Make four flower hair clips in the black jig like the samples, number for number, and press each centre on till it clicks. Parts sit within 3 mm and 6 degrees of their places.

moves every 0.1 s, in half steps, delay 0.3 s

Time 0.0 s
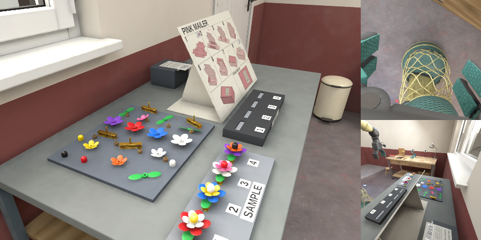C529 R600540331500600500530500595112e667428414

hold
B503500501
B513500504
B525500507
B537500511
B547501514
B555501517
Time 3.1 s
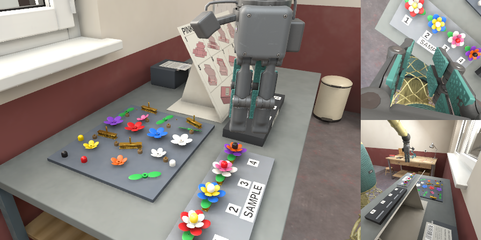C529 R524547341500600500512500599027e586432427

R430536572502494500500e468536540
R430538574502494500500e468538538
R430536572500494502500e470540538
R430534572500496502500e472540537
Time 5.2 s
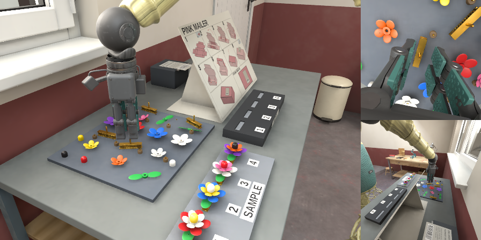C529 R470586395500600500495500600027e557471456

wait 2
R498506500500498500494
R496514500
R498522500
R500528498
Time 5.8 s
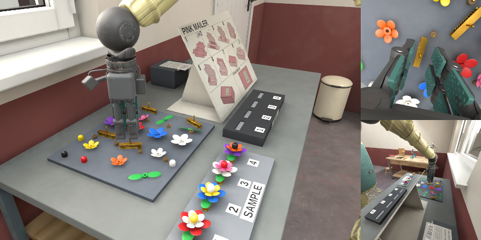C529 R470585395500600500495500600027e557471456

R500526498
R500522500
hold
hold
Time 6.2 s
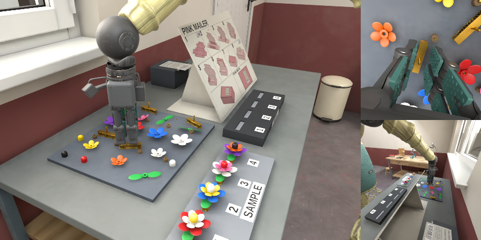C529 R470591395500600500494500600021e556473455

R500498498
R500500498500500500488
hold
hold
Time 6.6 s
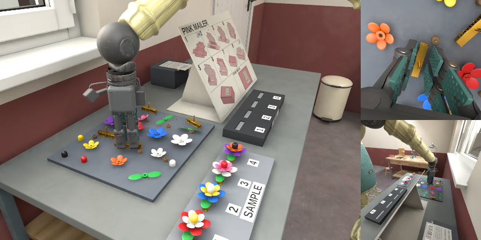C529 R470593395500600500494500600021e555474455

hold
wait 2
R500502500500500500512
hold
hold
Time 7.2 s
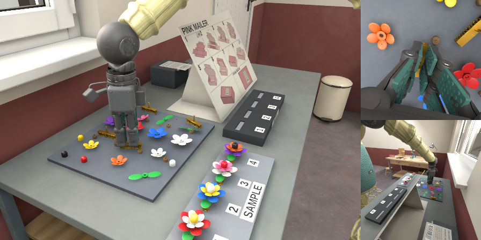C529 R470592395500600500494500600009e555474455

hold
R500490500
R500478500
R500468500500500500506
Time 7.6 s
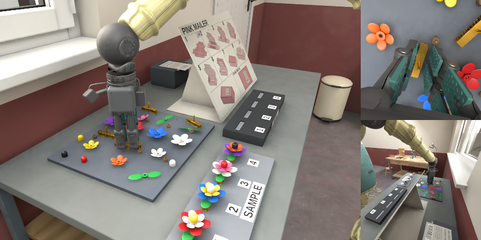C529 R470593395500600500494500600021e555474455

R502466498
R500474498
R500488500
hold
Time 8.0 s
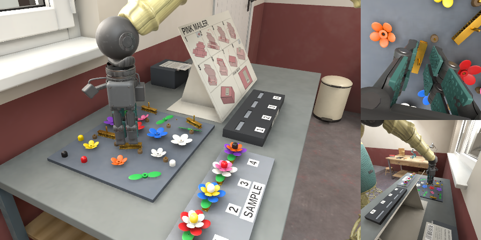C529 R469589395500600500494500600025e556472455

hold
hold
hold
hold
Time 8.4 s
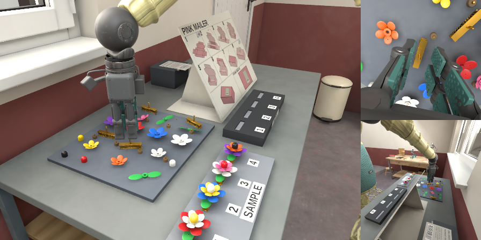C529 R470586395500600500494500600027e557470455

R500506500500500500494
R500512498
R500522498e492514506
R500528498
R500528500
R500522500
hold
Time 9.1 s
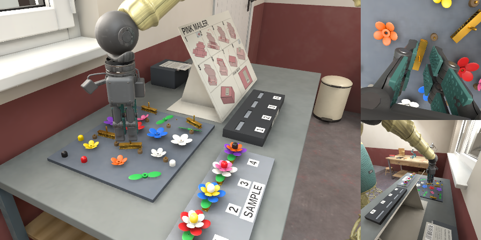C529 R470588395500600500494500600021e556472455

hold
R500500500500500500489
hold
hold
